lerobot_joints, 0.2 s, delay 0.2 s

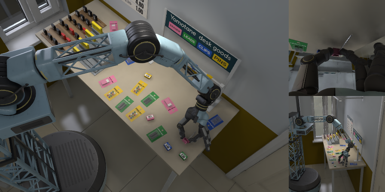R joints 6 77 -12 65 -20 64 50, 731 -297 875, -46 -41 -79, 66 -75 0, 19, tips 0 -22 175, 30 114 165, 0 19 178, -30 113 166. Torso joints 706. Base. Camera 303 -620 2087, 23 45 -86, 92 -39 4
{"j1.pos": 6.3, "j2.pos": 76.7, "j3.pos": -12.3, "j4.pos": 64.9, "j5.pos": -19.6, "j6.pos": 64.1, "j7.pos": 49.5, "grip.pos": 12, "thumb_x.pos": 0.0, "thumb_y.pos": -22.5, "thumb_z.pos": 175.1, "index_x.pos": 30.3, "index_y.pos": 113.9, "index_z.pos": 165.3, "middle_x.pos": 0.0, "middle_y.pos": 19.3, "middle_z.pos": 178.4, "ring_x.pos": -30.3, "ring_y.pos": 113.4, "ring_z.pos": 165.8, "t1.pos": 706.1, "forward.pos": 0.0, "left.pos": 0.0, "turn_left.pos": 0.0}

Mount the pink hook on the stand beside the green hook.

{"j1.pos": 6.7, "j2.pos": 64.1, "j3.pos": -11.7, "j4.pos": 79.4, "j5.pos": -13.7, "j6.pos": 53.9, "j7.pos": 50.7, "grip.pos": 3, "thumb_x.pos": 0.0, "thumb_y.pos": -15.5, "thumb_z.pos": 173.1, "index_x.pos": 30.3, "index_y.pos": 101.2, "index_z.pos": 173.1, "middle_x.pos": 0.0, "middle_y.pos": 5.4, "middle_z.pos": 173.4, "ring_x.pos": -30.3, "ring_y.pos": 100.3, "ring_z.pos": 174.0, "t1.pos": 706.1, "forward.pos": -0.2, "left.pos": 0.0, "turn_left.pos": 0.0}
